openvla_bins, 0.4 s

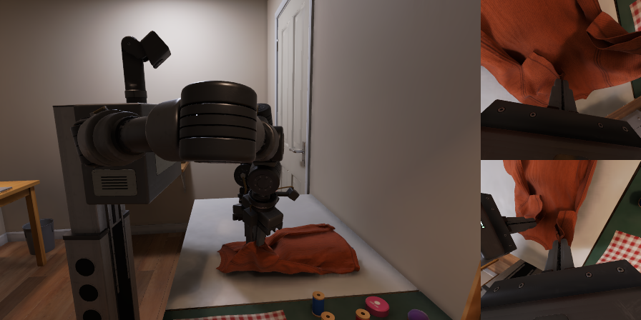R 49 213 710, -3 87 50, 56 43 -71, 3. L 32 255 832, 4 100 -3, -62 0 -78, 2. Base. Camera 468, -2 -98 -18

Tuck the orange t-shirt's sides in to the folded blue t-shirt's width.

127 128 128 128 128 128 0 128 141 126 129 131 128 0 128 128 128
